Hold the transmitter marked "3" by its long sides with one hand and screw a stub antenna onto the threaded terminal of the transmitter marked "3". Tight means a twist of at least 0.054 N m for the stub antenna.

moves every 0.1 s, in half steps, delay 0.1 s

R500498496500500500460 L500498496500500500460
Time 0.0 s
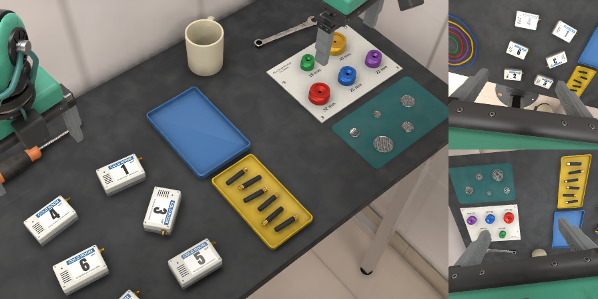C555 R549667419500600500428501431110e632607376 L440659356501600500572499569110e430619264

R496508489496508500460 L506510501500490500500
R491524478489520499460 L515526505500472500500
R485542466482532500466 L523548511502452501500
R480556455475542501500 L529562514502438501500
R478562449470548501500 L534570517500430500500
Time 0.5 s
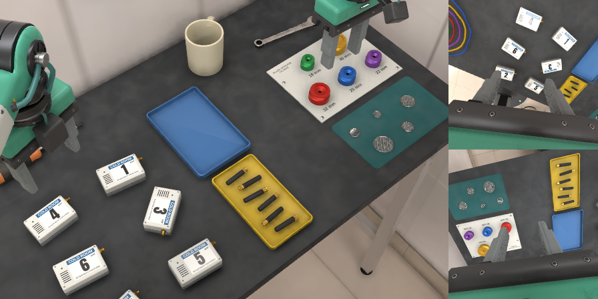C555 R547673414499600491417494444048e630607377 L443666358500600500553500585070e430620265

R476564448470550501500 L536570518500428500500e511514528
R476564448471550499500 L538570518502428501500e514512527
R476564448471550499500 L539570517502428501500e513516529
R475562450470550501500 L537572516503426499500e514518531
R473562451472550502500 L536570518503426499500
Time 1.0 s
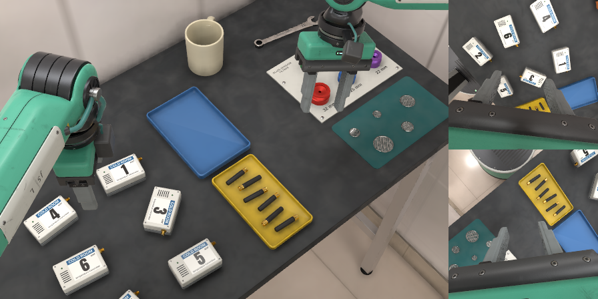C555 R540691401489594467402485489048e628612382 L453685363500600500490500600070e432623271

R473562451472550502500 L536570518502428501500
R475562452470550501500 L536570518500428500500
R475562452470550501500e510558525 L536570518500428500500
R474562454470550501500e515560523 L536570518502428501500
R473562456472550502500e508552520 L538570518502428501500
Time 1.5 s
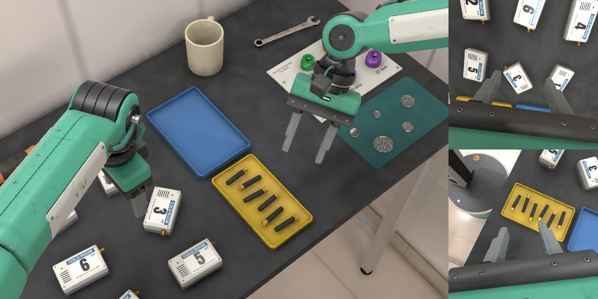C555 R533706390472584454406487533048e629622387 L461703368500600499436500577070e437628280

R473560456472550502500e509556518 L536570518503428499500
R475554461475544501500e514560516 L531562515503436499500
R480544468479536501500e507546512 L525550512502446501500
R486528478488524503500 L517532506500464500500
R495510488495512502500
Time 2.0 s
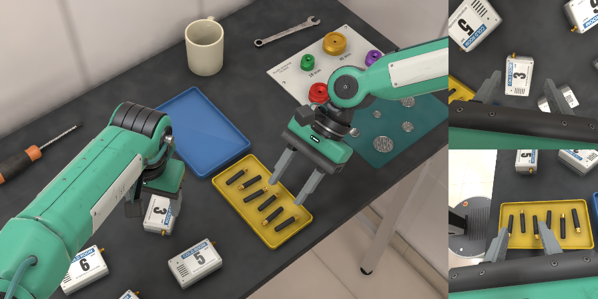C555 R526723380450572451430500571048e632635391 L471721373500600499403500523070e444633288

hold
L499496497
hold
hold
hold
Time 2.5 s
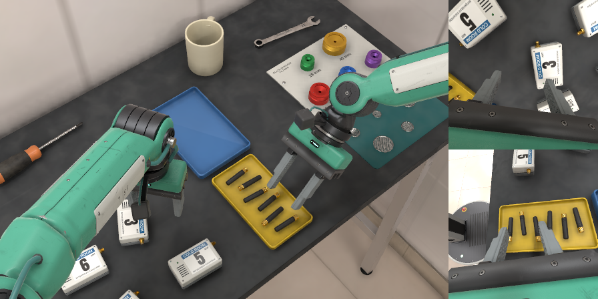C555 R526723379448571452432500573048e632636391 L471722373500600499402500520070e445634290

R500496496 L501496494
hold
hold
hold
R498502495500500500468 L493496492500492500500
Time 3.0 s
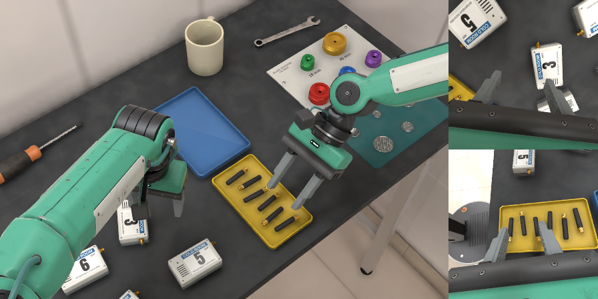C555 R526723379448571452432500573048e632636391 L471722373500600500402500520070e445634289

R494506490 L484496488502482501500
R491512487 L474494481502474501500
R490514484 L470494479500470500500e491488487
R490516484 L467494477500468500500
R491514487 L470498479500468500500
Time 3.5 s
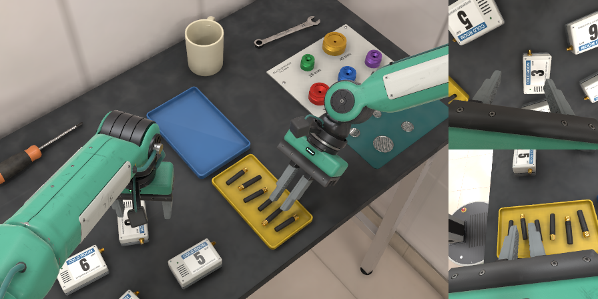C555 R524726377449571451432500573016e630636392 L465721370500600500400500501070e442632286

R495514491 L476516481500474500500
R498512495 L483534485500482500500
R499514497 L491544491
R499512497 L495542496
R501510498 L499536497
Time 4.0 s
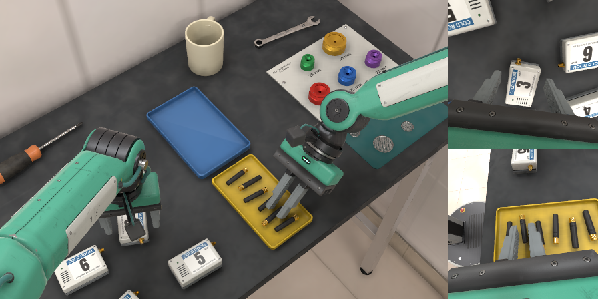C555 R523730375448571451432500573016e627638393 L461728367500600499401500484070e440633284

R502506496 L502526496
R502502496 L502512496
hold
L499498497
hold
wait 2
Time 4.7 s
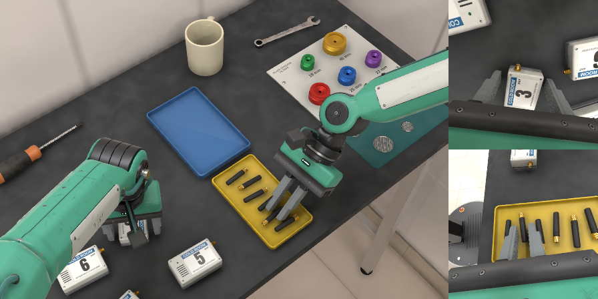C555 R523732375448571452432500573016e626639394 L461733367500600499401500484070e439636286

R499500497500500500484 L501498498500498500466
hold
hold
hold
hold
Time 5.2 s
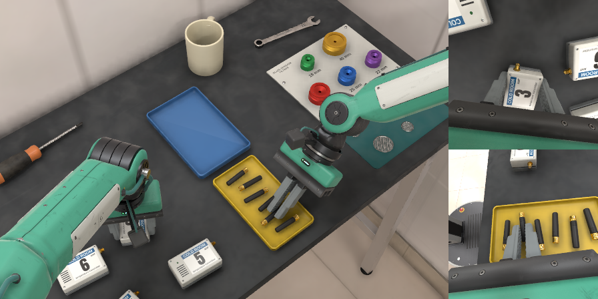C555 R523732375448570451432500573008e626639394 L461733367500600499401500483049e440636286

hold
R502490496 L499486497
R502476496 L499464497
R497458501505500498500 L503442499500494500500
R493444505512502497500 L508426502496486498500
R486440511520504496500 L516432508489470495500
R480450517528504493500e477438484 L524458514483454494500e541500535
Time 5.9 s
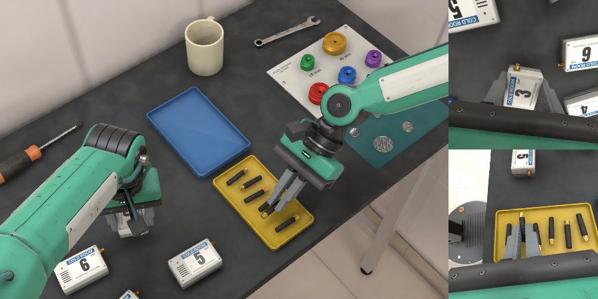C555 R522725376449573455432498574008e627633392 L461723367500600498402500478049e440631284

R475460523533504492500e463434484 L531482518480444490500e544518546
R474462525535504493500e451422478 L534488521479442488500
R474460525535504493500e445414471 L534488521480442486500
R475458523535504493500e444420468 L534486521483442485500
R477460524532504493500e446426465 L536486522486442482500
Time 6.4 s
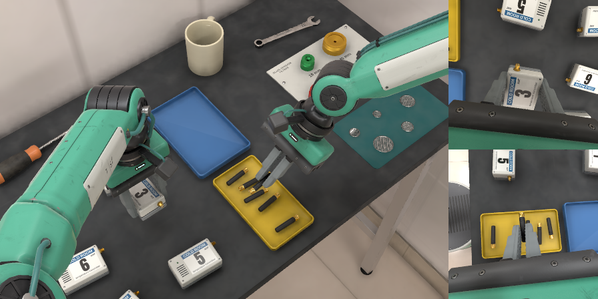C555 R516713383453586479434482573008e618614386 L469716373514598483423500436049e449634293

R479460525534504494500e443430461 L535486524489440481500
R476460526535506493500e441432458 L537488525490440480500
R476458526535506493500e438436454 L536486527491442478500
R477458524533504492500e453456464 L535486528494442475500
R478458523533504492500e474482485 L535486528498442477500
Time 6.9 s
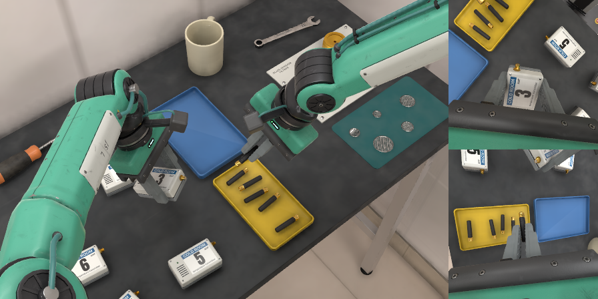C555 R511704390458591505436466569008e604594375 L478713379537592485463500407049e451640296

R477458524535504493500e483502503 L534484530501440476500
R472462524534504494500e480510513 L533484532502442477500
R467474517529504496500e471520519 L528486529504446478500
R462496504519504498500e464530527 L523486525504456482500
R470510494510502498500e467530526 L514490516504470487500
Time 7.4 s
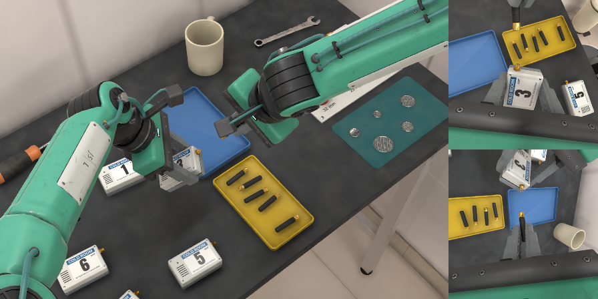C555 R503694398465587535435451558008e599593374 L487710388559580511519500402049e445641292

R485508495e481518515 L506494505503486495500
hold
R502496496
hold
L499498497
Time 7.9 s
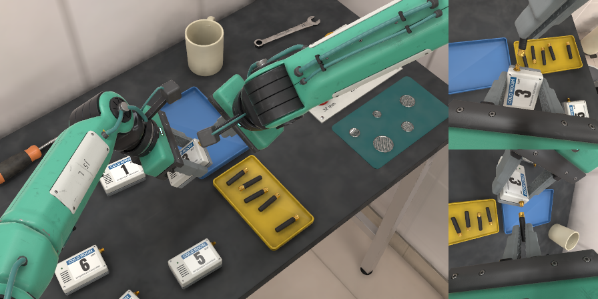C555 R499695397466586539435449556008e595597377 L489709390561576521533499406049e443640290

hold
R495500496e493510510
R491504496e490518515
R489506495e489522519
R489506495e489522517
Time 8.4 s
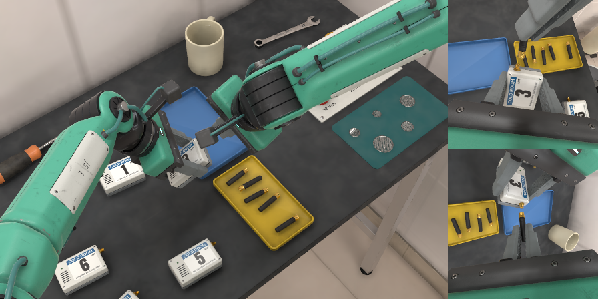C555 R498696397466586539435449556008e595598379 L489709391561576521533500405049e443640290

Re492514512
R499500497
L500496496
hold
hold
R499498497e496512507
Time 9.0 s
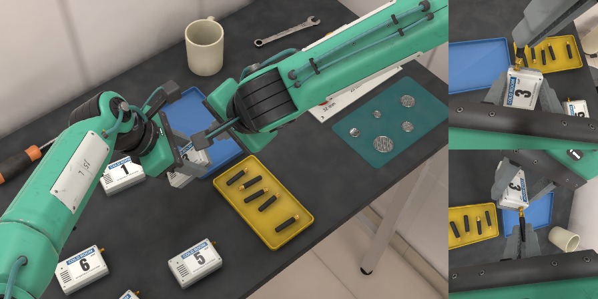C555 R497697397466586539435449556008e594601381 L489709390561576521532500405049e443640290

R497500496e498518513
R495502496e497522516
R493504496498502499500e494524517
R495502496489510495500e492530521
R497500496479518492500e495538524
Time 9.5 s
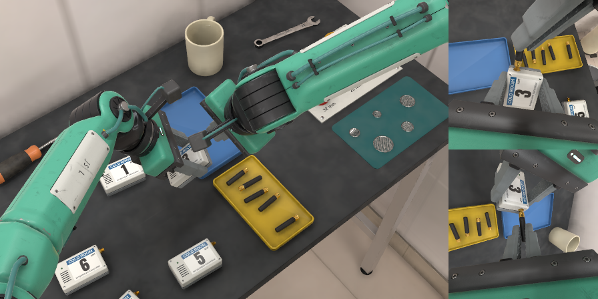C555 R496697397467586539435449557008e595604383 L489709391561576521533499405049e443640290

R499500497473524491500e492540525
R499500497473524491500
R499498497473524491500
R497498496471524490500
R495498496471526490500
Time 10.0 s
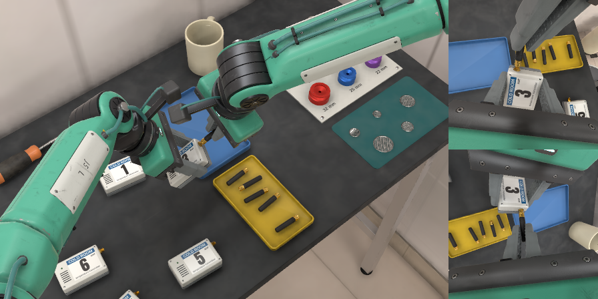C555 R496698397480595524445469578008e593611388 L489709391561576521533499406049e443640290

R497498496473526491500
R497500496473524491500
R497498496476522490500
R498498495483514494500
R498498495
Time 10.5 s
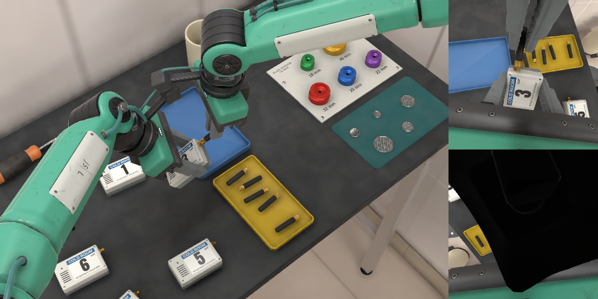C555 R496698397490599504461492592008e589615389 L489709390561576521533500406049e443640290

hold
hold
R498498495500500500525
hold
R499498497
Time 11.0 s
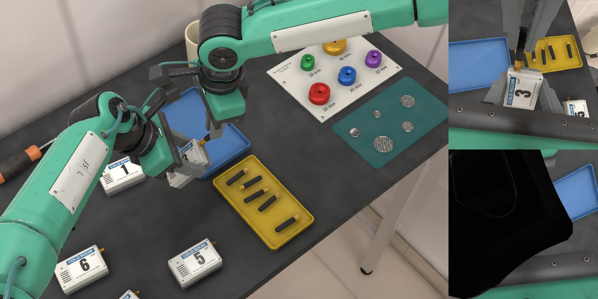C555 R496698397492600500465497594018e588615390 L489709390561576521533499405049e443640290

hold
R501500498501496507500
R498502499500490518500e531524515
R498502499498480530500
R498504499498472541500
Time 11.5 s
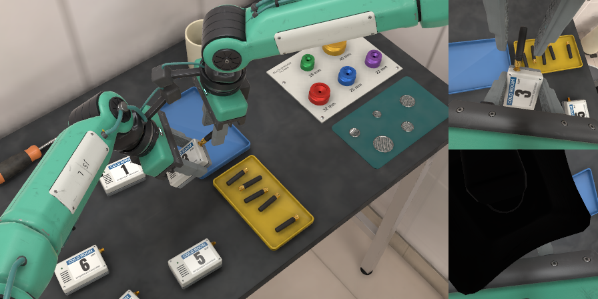C555 R495698397489599500463496593033e591617391 L489709390561576521532500405049e443640290

R496504498500470547500e573536514
R495502497500470549500e567532508
R495500496499468548500e560530505
R497502496499468548500e555540507
R497500496499468548500e551554509
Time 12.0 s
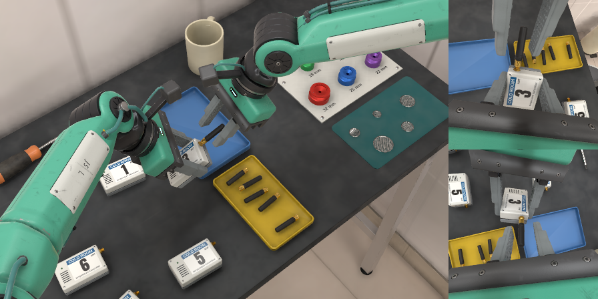C555 R494699397454588492446479581033e610626394 L489709390561576521532500405049e443640290

R500500496499468548500e550566511
R502498496516458544500e536558509
R501498498550440538500e515534505
R498498495577426533500e498512504
R498498495587422531500e496506503
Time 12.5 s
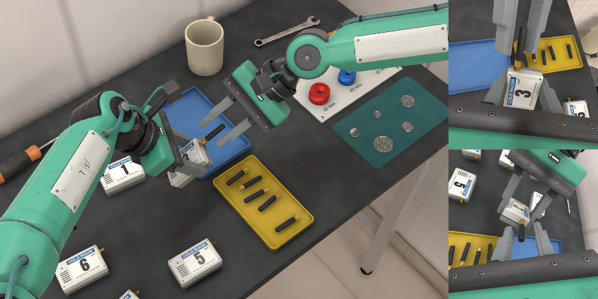C555 R494700397428565476433443548033e621638395 L490709391561576521532499405049e443640290

R500498496587422531500e496506503
R501498498585424531500e496506503
R501496498587424531500e495502502
R501498498587424531500e495502502
R500498496587424531500e495502502
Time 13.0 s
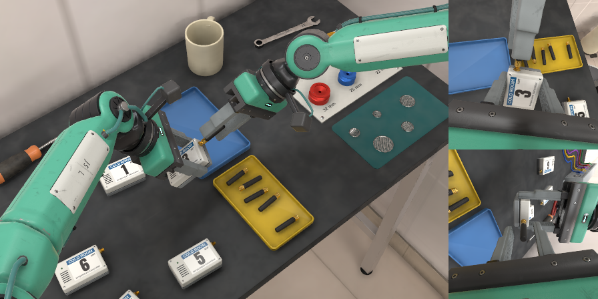C555 R494700397427564475454428449033e622638395 L489709391561576521532500405049e443640290

R500498496587424531500e495504502
R500498496587424531500e496506503
R501496498588422530500e496506503
R501496498588422530500e495500502
R502498496587424531500e493498501
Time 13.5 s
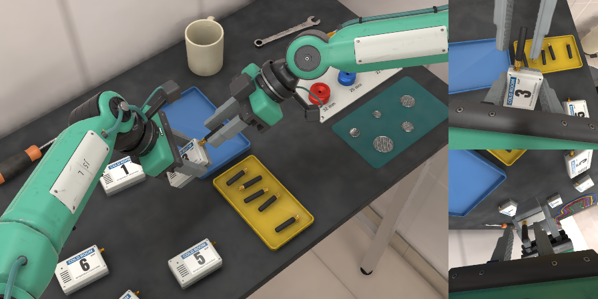C555 R494700397427564475523489403033e622639395 L489709391561576521532500405049e443640290

R500498496587424531500e493498501
R500498496587424531500e495502502
R499498497587422531500e495502502
R501498498585424531500e495502502
R501498498587424531500e496508503
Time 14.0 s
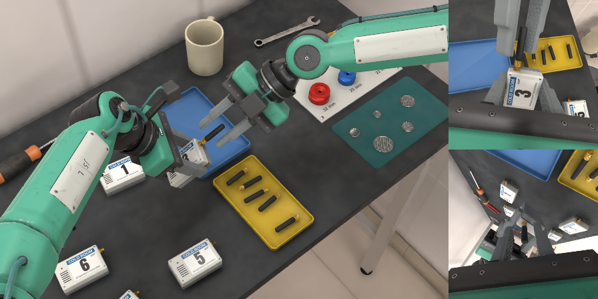C555 R494700397428564475567557452033e621638395 L489709390561576521532500405049e443640290

R500496496587424531500e498512504
R500498496568440524467
R502498496534468512500
R501498498
hold
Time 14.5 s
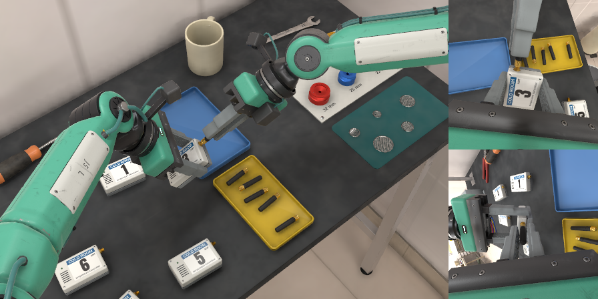C555 R494700397428565475552574542009e622641395 L489709390561576521532499405049e443640290

hold
hold
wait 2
R501498498464532487500e487480498
R501498498428564474500
R499496497414578467500
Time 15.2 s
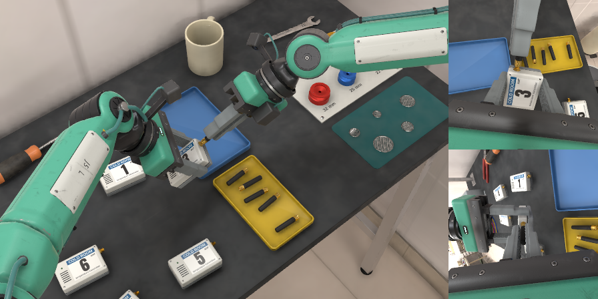C555 R494700397428564474557576531008e622640395 L489709391561576521533499405049e443640290

R500496496414580467500
R499496497414578467500
R501498498412578466500e482476496
R501498498411580468500e489492499 L502498496500500500500
R499498497411580468500e495500502
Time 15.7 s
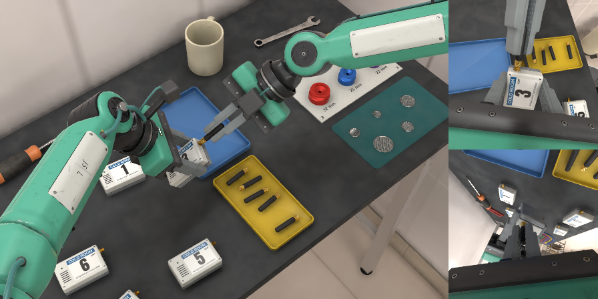C555 R494700397428564475564548440008e618630393 L489709391562576521533500405049e443640290

R498496499412580466500e493496501
R498496499412580466500e493498501
R498498499411580468500e495502502
R500498500411580468500e495502502
R499498502412580466500e496504503
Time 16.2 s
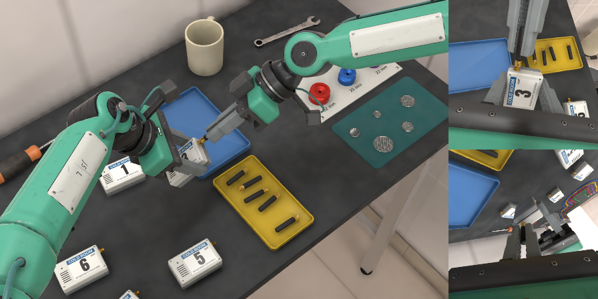C555 R494700396428564475496459409008e618629393 L489709391562576521533499406049e443640290

R499496502412582466500e496504503
R499498502414582467500e496502503
R499498502413580469500e495502502
R501498503413580469500e495504502
R501498503412582466500e495504502
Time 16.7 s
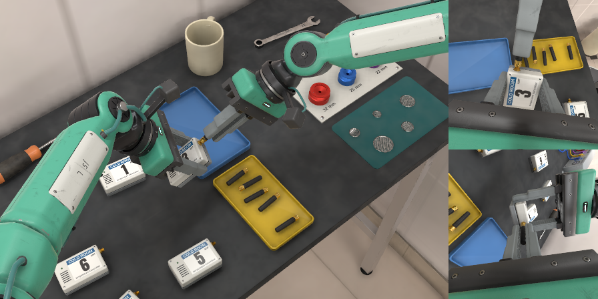C555 R494700396428564475439424479008e618629393 L489709391562576521534499406049e443640290

R501498503412582466500e493498501
R501500503414580467500e493498501
R501500503414580467500e495502502
R501500503412582466500e496504503
R502500501412580466500e495502502
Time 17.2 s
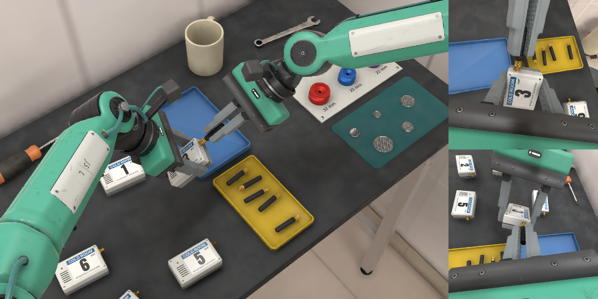C555 R494700396428564475449475582008e618629393 L489709391561576521533499406049e443640290

R502500501414580467500e487488498
R500500500414580467500
R500498500417574469500
R501498498448548479500
hold
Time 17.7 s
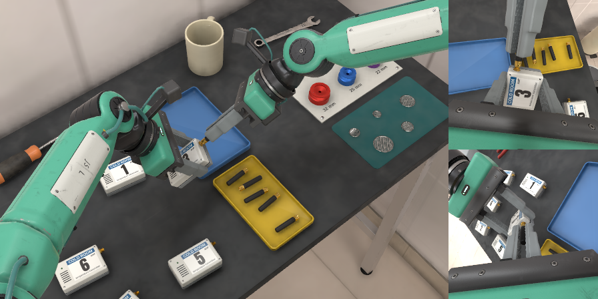C555 R494700396427564474518554582008e615624392 L489709391561576521533499405049e443640290

hold
hold
R501500498503500499527
hold
hold
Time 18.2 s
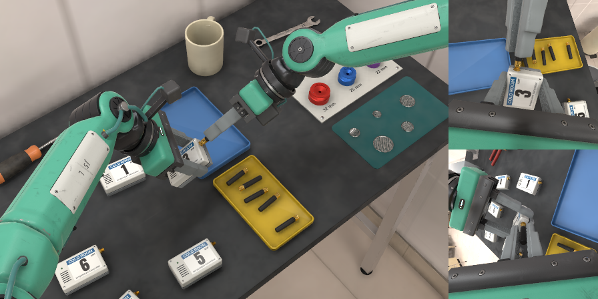C555 R494700397428565475528560575023e614622391 L489709391562576521532499405049e443640290

hold
R502498496505494503500
R502498496536468513500
R500498496568440524500
R500496496587424531500
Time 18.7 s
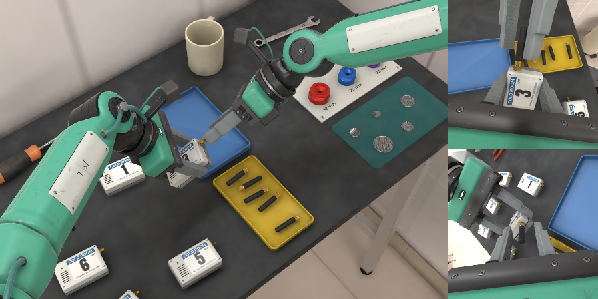C555 R494700397428565475519552583035e615624392 L489709390562576521532500405049e443640290

R502496496589420532500
R502496496589420532500
R500498496587422531500
R500498496587422531500e509538509
R502498496589420532500e502522505
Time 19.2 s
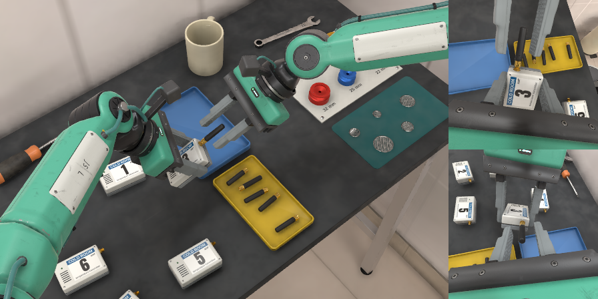C555 R494700396428565476444466576035e621636395 L489709391561576521532500405049e443640290

R500496496589422532500e496508503
R500498496589422532500e496506503
R499498497589420532500e496506503
R501498498587420531500e496506503
R499498497589420532500e496506503
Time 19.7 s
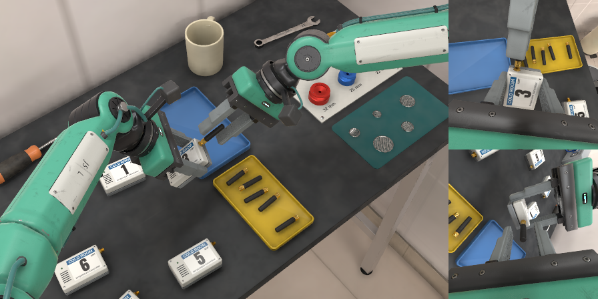C555 R494700396428565476436424490035e622638395 L489709390562576521532500405049e443640290

R500496496589422532500e495504502
R500498496589422532500e495502502
R502498496589422532500e495502502
R501498498589420532500e495500502
R501498498589422532500e493498501
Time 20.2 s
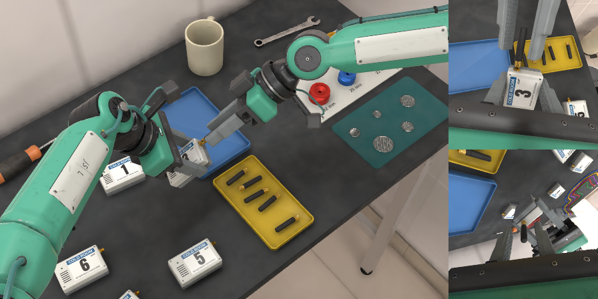C555 R494700396427564475503467406035e622639395 L489709390562576521532500405049e443640290

R499496497591422533500e495502502
R500496496591420533500e496508503
R500498496590420530500e496506503
R501498498583428530465e495502502
R499496497555454520500
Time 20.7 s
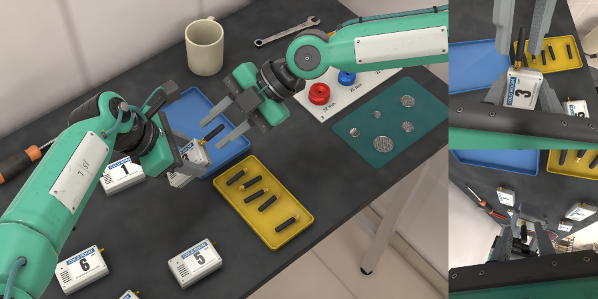C555 R494700396428565475563547438035e622639395 L489709391562576521532500405049e443640290

R502498496521482508500
hold
R499498497495506497500
R499496497464532487500
R500496496432560476500
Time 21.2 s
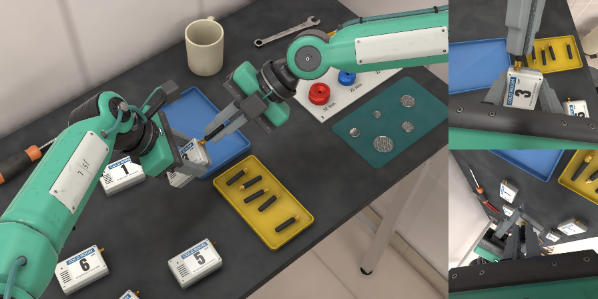C555 R494700396428564475567558454008e622639395 L489709391562576521533499405049e443640290

R499496497415576469500e477456493
R499496497411578468500
R499496497413578469500e480470495
R499498497414580467500e489490499
R501498498411580468500e495502502
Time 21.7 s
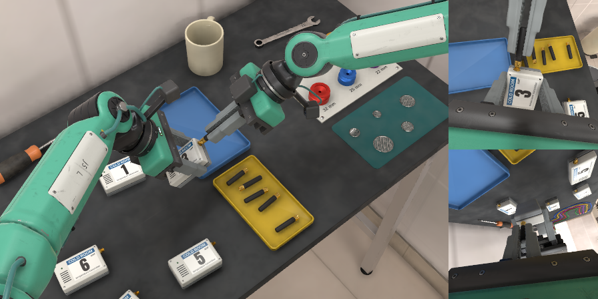C555 R494700396427564475517482403008e618630393 L489709391562576521533500406049e443640290

R500498500411580468500e495502502
R498498499411580468500e493500501
R498496499413580469500e493500501
R498496499413580469500e495502502
R500498500413580469500e495502502
